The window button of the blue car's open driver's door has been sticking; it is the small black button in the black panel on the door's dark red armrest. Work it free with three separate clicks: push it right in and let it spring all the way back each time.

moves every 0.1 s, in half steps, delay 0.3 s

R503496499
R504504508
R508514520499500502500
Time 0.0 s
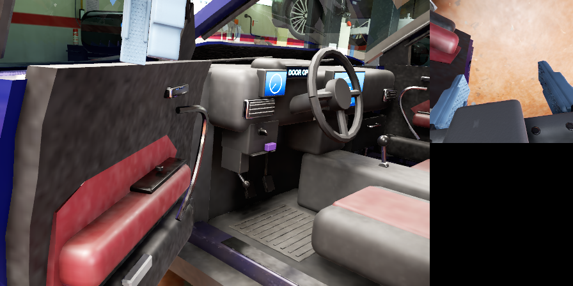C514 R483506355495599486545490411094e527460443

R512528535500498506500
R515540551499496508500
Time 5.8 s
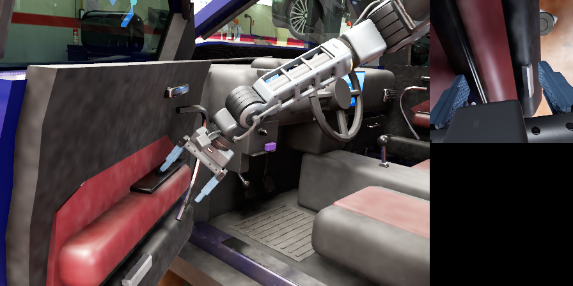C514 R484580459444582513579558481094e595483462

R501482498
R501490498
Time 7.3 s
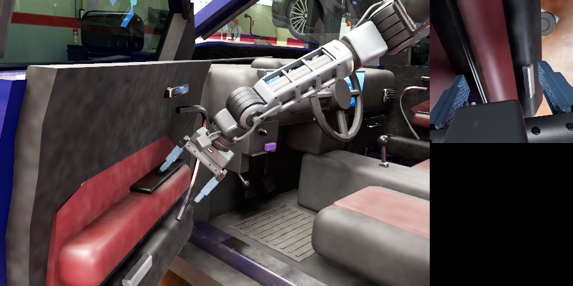C514 R484580460443581514579558481094e595484462

R542438488
R551438485
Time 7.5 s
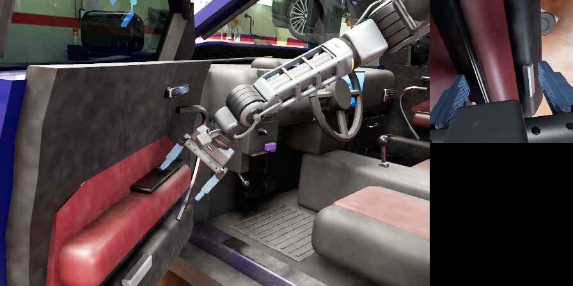C514 R485577459444582514579558481094e596481463

R547450486
R535466490
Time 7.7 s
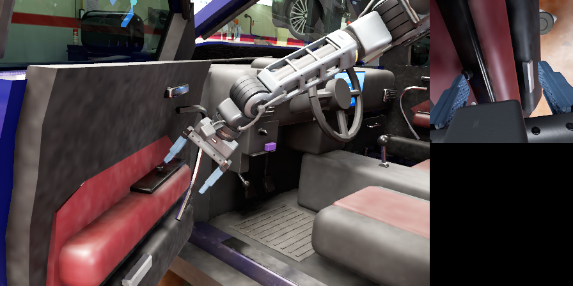C514 R488571458444582514580558481094e601476464

R516482495
R506492496
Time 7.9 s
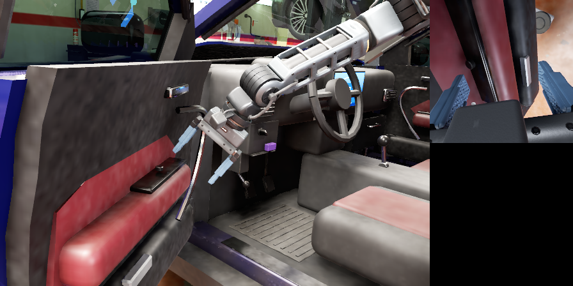C514 R494565457444582514580558481094e607472465

hold
hold
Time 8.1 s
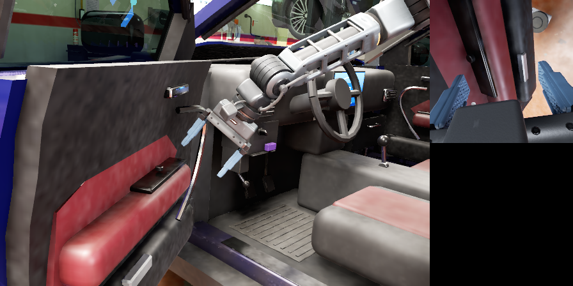C514 R497562457444582514580557481094e609470465

hold
hold
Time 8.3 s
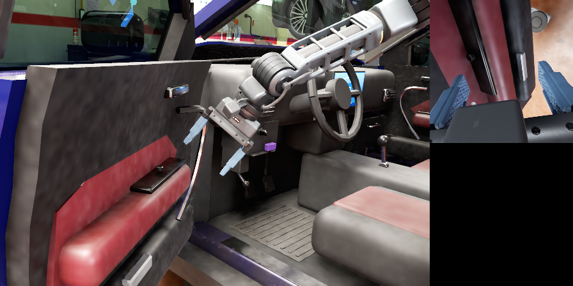C514 R497562456444582514580557481094e609470465

R501496498
R501494498
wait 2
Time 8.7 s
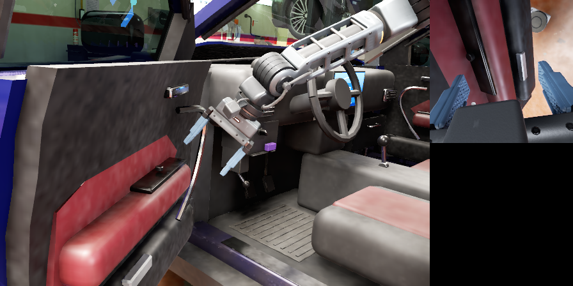C514 R497562456444582514580557481094e609470465

hold
hold
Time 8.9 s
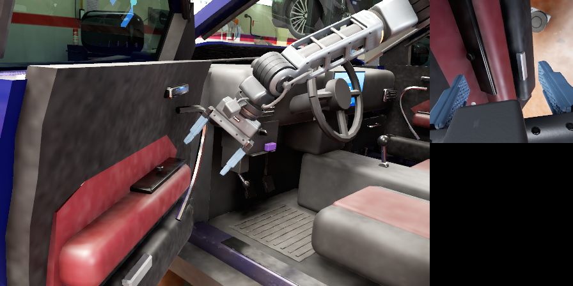C514 R497561456444582513580557481094e609470465

hold
hold
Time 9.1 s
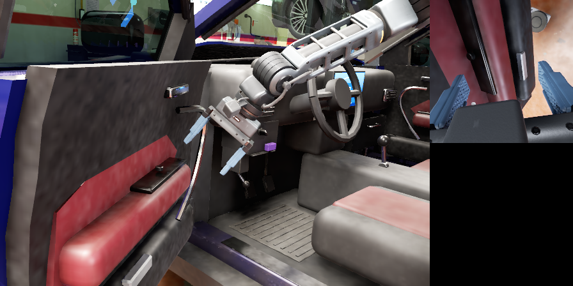C514 R497561456444582513580557481094e609470465

hold
hold
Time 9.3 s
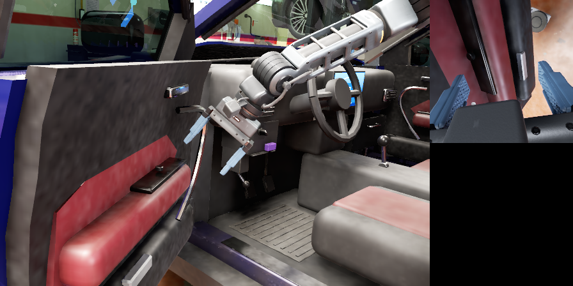C514 R497561456444582513580557481094e609470465

hold
hold
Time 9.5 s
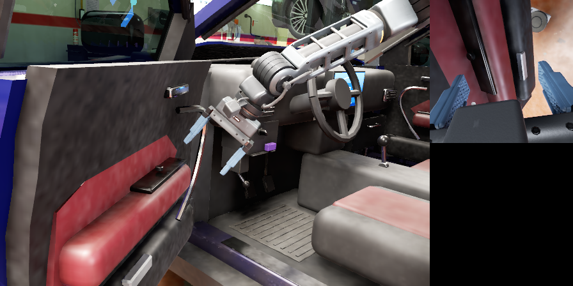C514 R497561456444582513580557481094e609470465

R501496498
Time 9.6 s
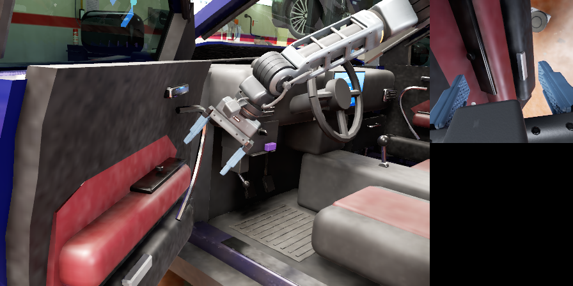C514 R497561456444582513580557481094e609470465

done
